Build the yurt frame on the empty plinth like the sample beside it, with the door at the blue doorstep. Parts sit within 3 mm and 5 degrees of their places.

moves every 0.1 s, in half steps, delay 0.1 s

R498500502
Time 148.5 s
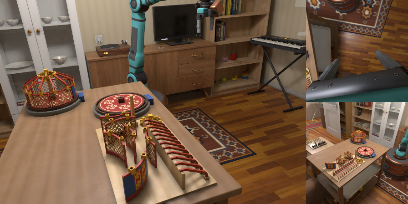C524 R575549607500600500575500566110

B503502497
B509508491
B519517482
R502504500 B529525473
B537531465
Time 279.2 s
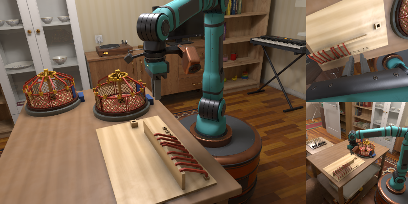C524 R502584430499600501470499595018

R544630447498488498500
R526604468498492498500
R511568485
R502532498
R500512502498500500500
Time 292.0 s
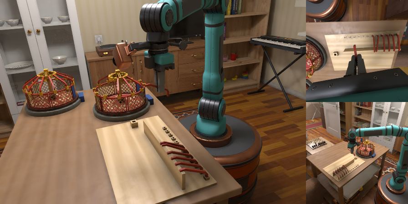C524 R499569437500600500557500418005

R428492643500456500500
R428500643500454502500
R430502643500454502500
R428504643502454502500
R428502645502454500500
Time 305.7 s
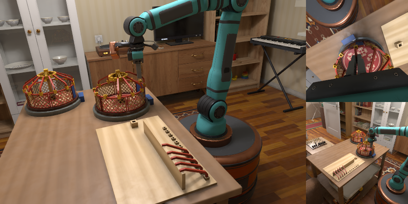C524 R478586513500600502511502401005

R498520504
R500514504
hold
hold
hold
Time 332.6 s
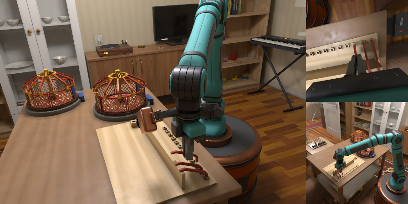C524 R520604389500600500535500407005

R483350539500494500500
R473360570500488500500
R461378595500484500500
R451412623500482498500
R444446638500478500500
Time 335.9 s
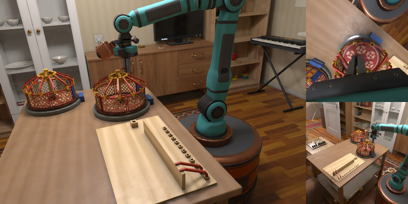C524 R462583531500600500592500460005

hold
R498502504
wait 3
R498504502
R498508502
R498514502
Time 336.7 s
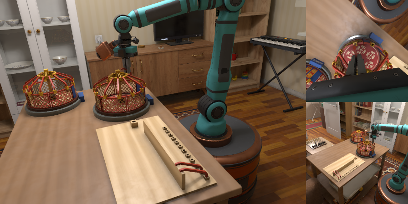C524 R462584531500600500592500460005

R498518502
R500520502
R500520502
R500518502
R498518502
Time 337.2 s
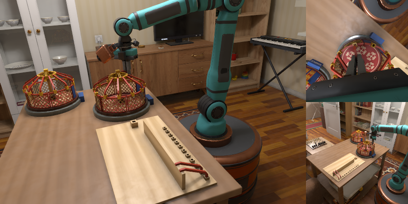C524 R462588530500600500592500460005

hold
R498508504
hold
hold
hold
R500502502500498500513
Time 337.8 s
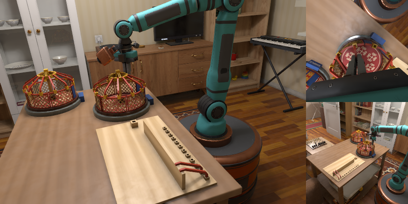C524 R462589531500600500592500460005

hold
hold
hold
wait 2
R498486504
R498466504
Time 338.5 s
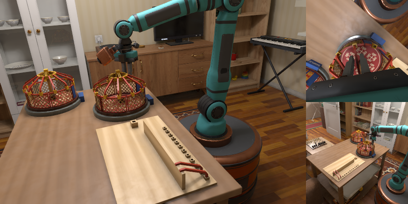C524 R462589530500600500592500461018

R500434502
R502412498
R507420482498504500500
R517448461498508500500
R529478424500514500500
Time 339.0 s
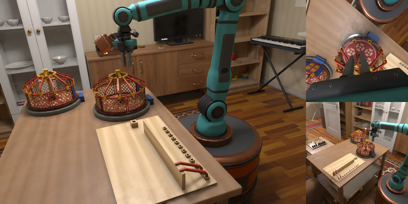C524 R463573527500600500591500459018

R544494391500518498500
R553500369500520500500
R556502362498522500500
R558502358498522500500
R558502356498522498500
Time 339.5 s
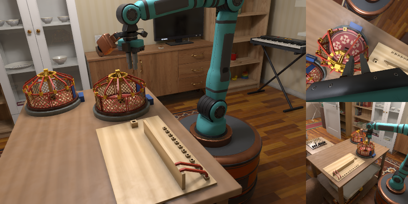C524 R475572499499600501584501446018

R558502356498522498500
R558502356498522500500
R558502356498524500500
R558500356498524500500
R558502356498522498500
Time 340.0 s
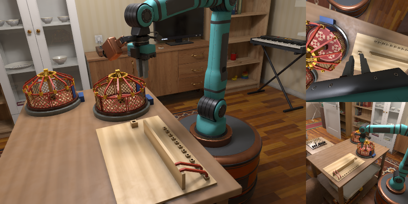C524 R488572466499600501573501431018

R558502356496522498500
R558502356498522498500
R558500356498524500500
R558502354498524500500
R558502354498522500500
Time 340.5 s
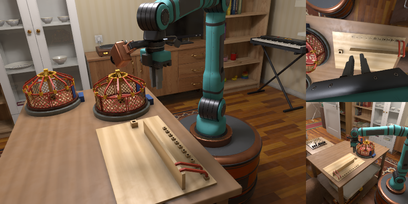C524 R502572434499600501559501420018

R558502356498522498500
R558506356498522498500
R556526360498522498500
R556552366498522498500
R549584381498520500500
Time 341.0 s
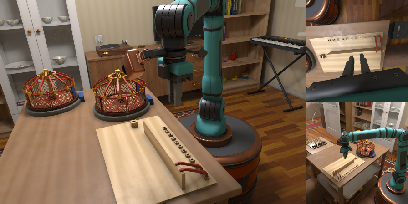C524 R515576401500600501545501411018

R541608397498516500500
R532624420498512500500
R524626440498510498500
R514598467
R505562486
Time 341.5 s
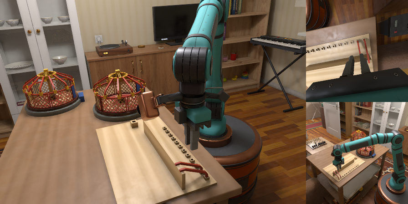C524 R522602383500600501536501407018

R500526500
hold
R500502502
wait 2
R498508502
R498518502
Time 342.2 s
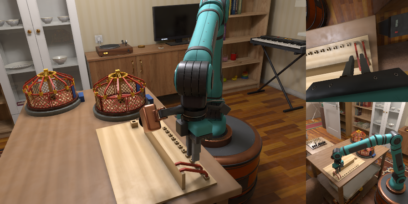C524 R523605383500600500536500407018

R498528502
R498534502
R498534502
R498532502
R500526504
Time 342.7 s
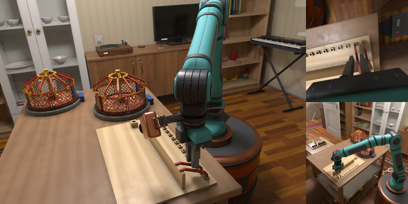C524 R522612382500600500536500407018

R500520504
hold
R500504502
hold
R500500502500500500482
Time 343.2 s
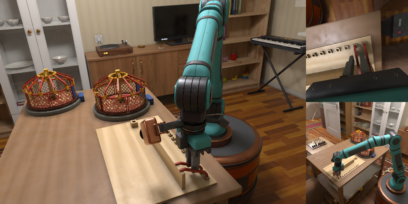C524 R522615383500600500536500407018

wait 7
R498498502
hold
R500498502
hold
hold
R500488502
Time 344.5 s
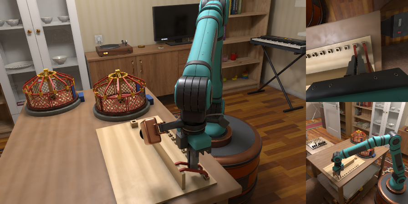C524 R523615383500600500536500407005

R498470502
R498430504
R498392506
R495362520
R487354537500498500500
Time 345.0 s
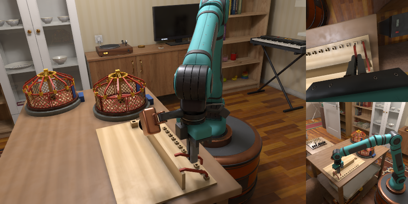C524 R522601383500600500536500407005

R475366568500496500500
R465388600500494500500
R455426627500494500500
R450460643500492500500
R447486649502492500500
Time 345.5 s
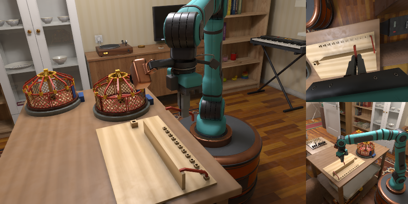C524 R515576402500600500539499408005

R447496651502492500500
R445500651502492500500
R445502653500490502500
R445502653500490502500
R447502653500490502500
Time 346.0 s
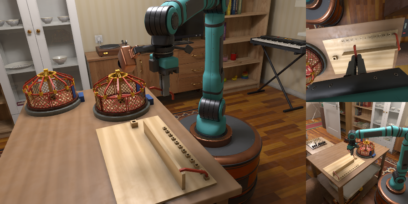C524 R503575435500600499545499411005

R445502653502492500500
R445502653502492500500
R445502653502492500500
R445500653502492502500
R445502653502490502500
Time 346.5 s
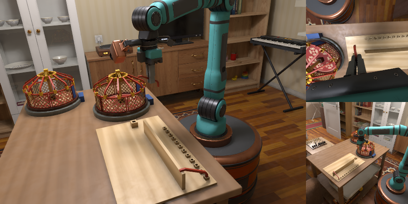C524 R492575469501600499551499414005

R443502652502490502500
R443502652502490500500
R445502653502492500500
R445502651502492500500
R448504645502492502500
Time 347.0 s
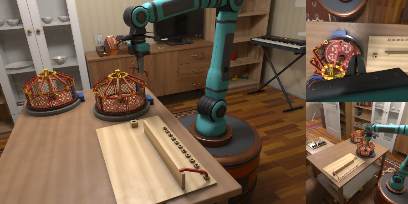C524 R479575503501600499557499418005

R455512619
R468524588502496500500
R481536549502496500500
R488542523
R495532508
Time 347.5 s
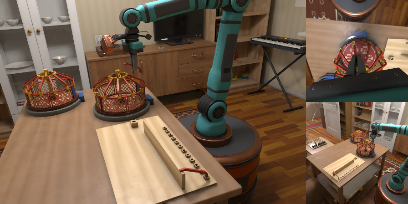C524 R472579523500600500560500420005

R498516504
hold
hold
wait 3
R498504504
hold
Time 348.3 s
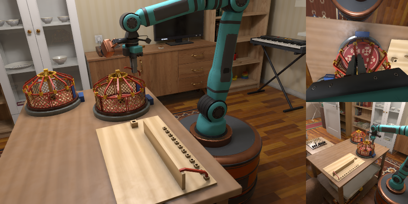C524 R472582524500600500561500421005

hold
hold
R498508502
R498514502500502500500
R498522502
R500526502
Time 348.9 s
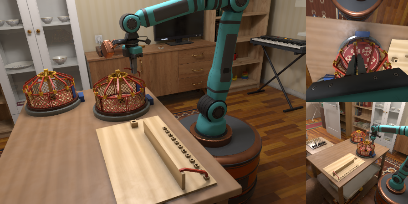C524 R471584524500600500560500420005

R500526502
R500522502
R498520502
R500518504
R500514504
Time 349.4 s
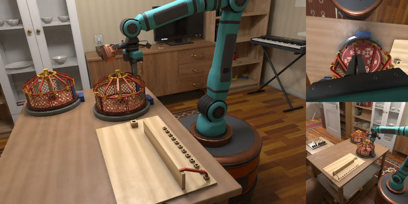C524 R471589523500600500560500420005

hold
hold
hold
R498502502500500500513
hold
hold
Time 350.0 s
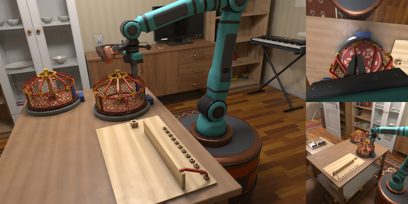C524 R471590524500600500560500420015

hold
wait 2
R500482504
R500462504
R500438502
R500428496
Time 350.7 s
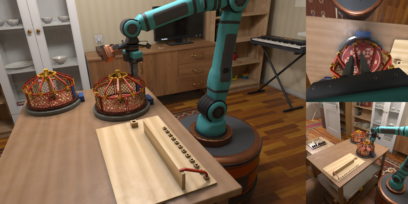C524 R472585524500600500560500420018

R508444476
R518470449500502498500
R532492410500506498500
R543500379498508500500
R550502359498508500500
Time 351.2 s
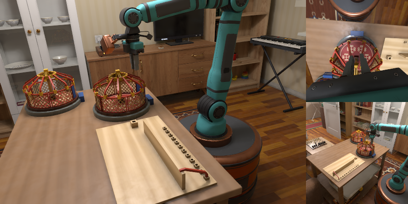C524 R476576512500600501558501419018

R555502351498508500500
R555502347498508500500
R557502348498508500500
R555500347498508498500
R555500347498508498500
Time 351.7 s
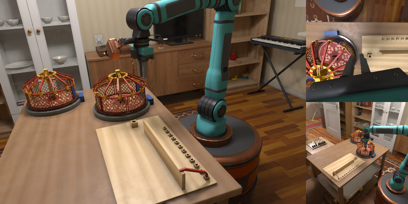C524 R488576478499600501553501415018

R555502347498510498500
R557502348498510500500
R555502347496508500500
R555500345496508498500
R555502345498508498500
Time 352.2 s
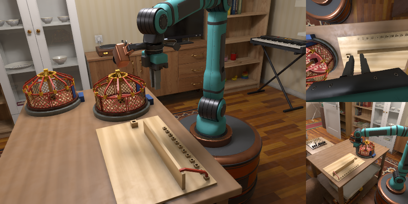C524 R501576443499600501547501412018

R555502345498508498500
R555502347498508500500
R555502347498510500500
R555508347498510498500
R553522349498508498500
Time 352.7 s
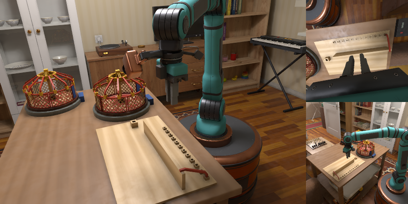C524 R513576409499600501541501409018

R548552361498508498500
R543586377498506500500
R535616402498506500500
R525628428
R513606459
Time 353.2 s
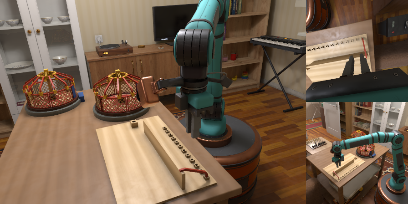C524 R524593380499600501536501407018

R505572484
R500534498
hold
hold
hold
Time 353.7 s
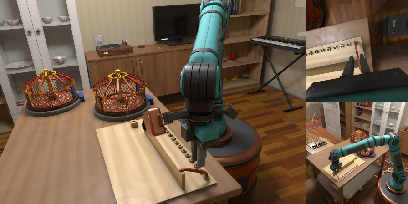C524 R525605376500600500536500407018

hold
hold
hold
R500498502
R500496502
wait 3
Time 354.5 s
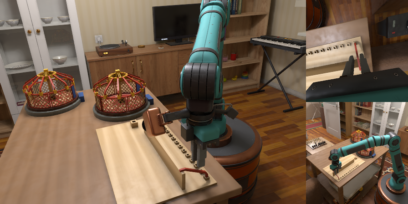C524 R525605376500600500536500407018

R498510502500502500500
R498518502
R498530502
R498534502
R498534502
R498532502
